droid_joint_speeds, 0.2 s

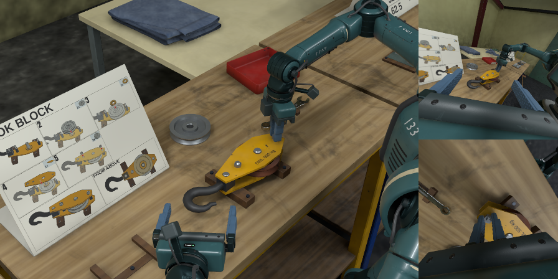R joints 94 43 -101 107 -90 81 -156, 441 -171 85, 1 0 -100, -63 77 0, 16. L joints 15 47 18 95 -53 86 -54, 438 319 260, 28 -96 -7, -95 -29 7, 110. Torso joints 411. Base. Camera 140 946 996, 31 -71 -63, -91 -40 0

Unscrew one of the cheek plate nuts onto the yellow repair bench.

[0.06, 0.01, -0.07, -0.01, 0.06, -0.05, -0.68, 1.00, 0.00, 0.00, 0.00, 0.01, 0.00, 0.00, 0.01, 0.00, -0.003, 0.002, 0.000, 0.00]
